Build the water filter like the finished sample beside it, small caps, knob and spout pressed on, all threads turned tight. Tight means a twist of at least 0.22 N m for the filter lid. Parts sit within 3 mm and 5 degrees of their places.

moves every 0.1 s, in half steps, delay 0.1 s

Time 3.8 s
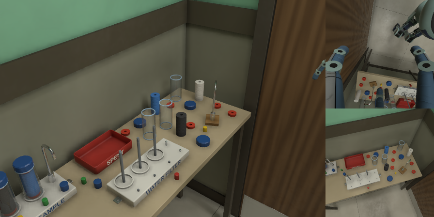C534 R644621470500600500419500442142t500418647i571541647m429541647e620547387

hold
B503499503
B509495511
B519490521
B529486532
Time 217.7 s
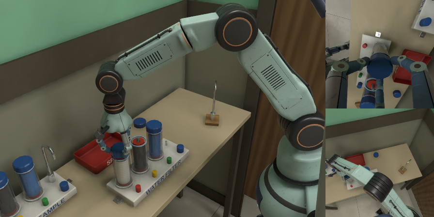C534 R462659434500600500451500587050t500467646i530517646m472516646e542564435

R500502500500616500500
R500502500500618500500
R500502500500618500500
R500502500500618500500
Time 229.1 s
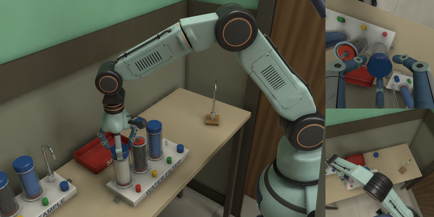C534 R462659433500600500429500429065t500460647i535521647m465520647e542564435

R500500500500388500500
R500500500500388500500
R500500500500390500500
R500500500500388500500
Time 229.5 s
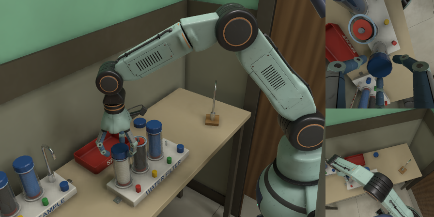C534 R462659433500600500504500400065t500460647i535521647m465520647e542564435

R500500500500390500500
R500500500500388500500
R500500500500388500500
R500500500500398500500
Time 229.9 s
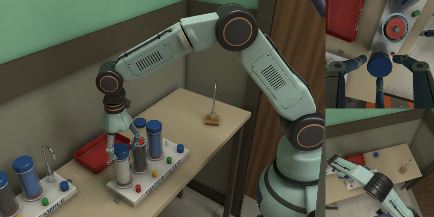C534 R462659433500600500577500436065t500460647i535521647m465520647e542564435

R500500500500436500500
R500500500500478500500
R500500500500496500500
hold
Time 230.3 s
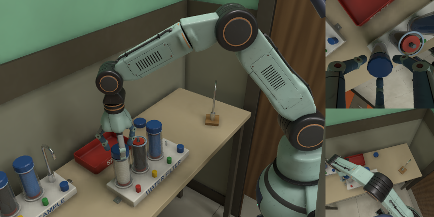C534 R462659433500600500598500480065t500460647i535521647m465520647e542564435

Rt500505500i496497500m504497500
R500500500500502500500
Rt500505500i495497500
R500500500500502500500t500505500i495497500m504498500
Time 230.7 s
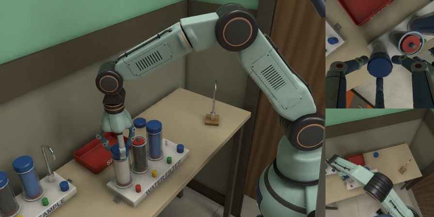C534 R462659433500600500598500480057t500464647i532518647m468518647e542564435

R500500500500504500500t500501500i495497500m504498500
R500500500500506500500i499500500m504498500
R500500500500514500500t500505499i495497498m504497499
R500500500500550500500t500512497i487493495m512493496
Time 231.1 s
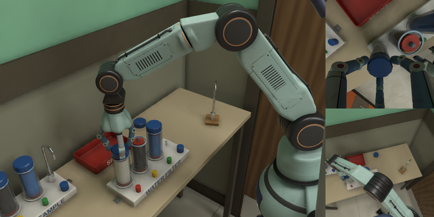C534 R462659433500600500597500474054t500464647i531517647m470517647e542564435

R500500500500588500500t500518494i479488491m519489492
R500500500500608500500t500518494i478488491m520488491
R500498500500610500500
R500498500500610500500m519488492
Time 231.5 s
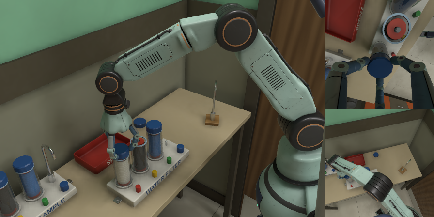C534 R462659434500600500563500423051t500467646i529517646m472517646e542564435

R500498500500612500500
R502498500500612500500
R500498500500612500500
R500496500500610500500
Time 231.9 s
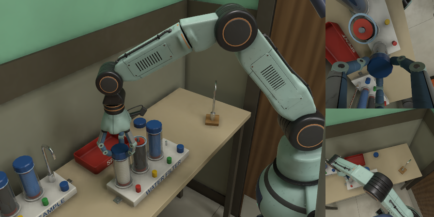C534 R462659434500600500485500401050t500466646i529517646m471516646e542564435

R500496498500610500500
R500498498500610500500
R500498500500612500500
R500496500500612500500i480487492
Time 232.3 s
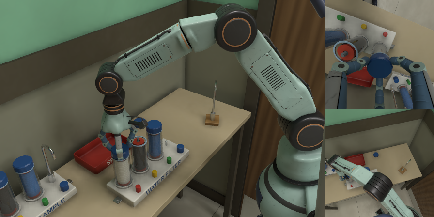C534 R462659434500600500418500443050t500466646i529517646m471516646e542564435

R500498498500612500500
R500498498500610500500
R500496498500610500500
R500498500500610500500
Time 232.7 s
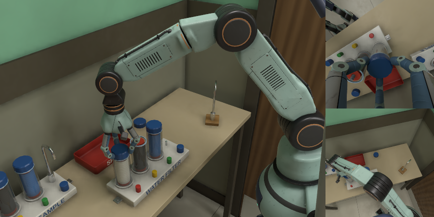C534 R462659434500600499403501523050t500466646i529517646m471516646e542564435

R500498500500612500500
R500496498500610500500
R500498498500610500500
R500498500500610500500i481486492m520489492
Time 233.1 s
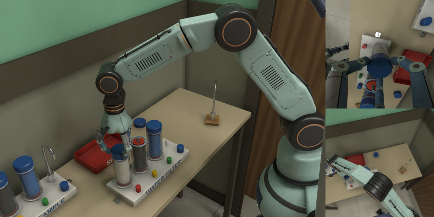C534 R462659434500600499451501587050t500466646i529517646m471516646e542564435

R500496500500610498500
R500498500500610498500
R500498500500610500500
R500496500502612500500
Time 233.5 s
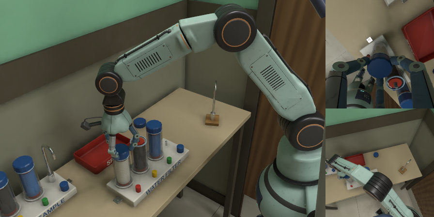C534 R462660434500600499541501591050t500466646i529516646m472517646e542564435

R500498500500610500500
R500498500500610500500
R500496500500602500500
R500496500500566500500i480488492m518487492
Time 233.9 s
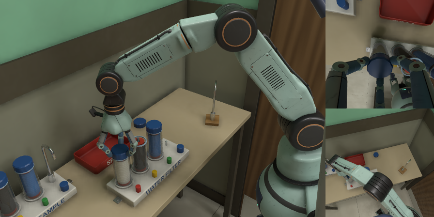C534 R462660433500600499594500534050t500466646i530516646m472517646e542564435

hold
hold
hold
hold
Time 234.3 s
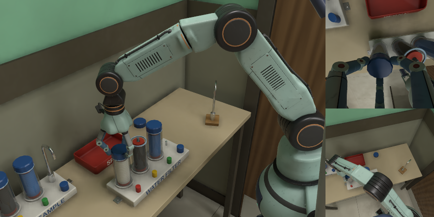C534 R462660434500600499597500524050t500466646i529516646m471516646e542564435

hold
R500494500
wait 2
R500494500500502500500t500509498i490493497m510493497
Rt500499500i499500500m501500500
Rt500498500i502501500m498501500
Rt500496500i503502500m497502500
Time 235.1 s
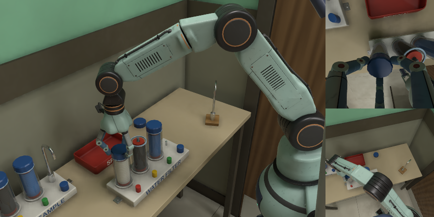C534 R462659433500600500597500523054t500465647i530517647m470517647e542564435

R500496500500496500500t500495500i504502500m495502500
R500500500500486500500i504502500m495502500
R500502500500448500500m497502500
R500502500500410500500i501501500
